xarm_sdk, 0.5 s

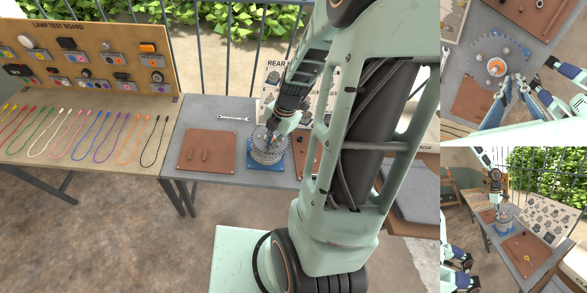R 419 0 134, 0 1 -100, -70 -71 0, 12. Base. Camera -9 143 712, 57 6 -82, 11 -99 0
arm.set_servo_cartesian([419.2, 0.1, 133.7, -179.8, 0.3, -44.5])
arm.set_gripper_position(74)
base.move(0.0, 0.0, 0.0)

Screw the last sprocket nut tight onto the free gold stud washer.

arm.set_servo_cartesian([420.9, 2.0, 132.6, -179.9, 0.2, -62.3])
arm.set_gripper_position(46)
base.move(0.0, 0.1, 0.0)
